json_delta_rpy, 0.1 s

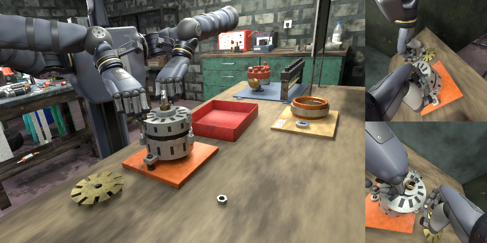R 494 -116 143, 0 0 -100, 100 6 0, 5, tips 17 32 107, 18 62 108, 7 43 74, -10 40 66, -22 39 59. L 463 10 145, 0 0 -100, -30 95 0, 5, tips 17 -33 106, 18 -62 108, 6 -43 74, -10 -40 66, -21 -40 59. Camera 1002 -344 345, -75 55 -37, 62 78 -9

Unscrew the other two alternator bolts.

{"right": {"position": {"x": -0.5, "y": 0.0, "z": 0.0}, "rotation": {"roll": 0.1, "pitch": -0.1, "yaw": -9.6}, "middle": {"middle_x": 0.0, "middle_y": 0.0, "middle_z": 1.1}}, "left": {"rotation": {"roll": 0.0, "pitch": 0.1, "yaw": -9.5}}}
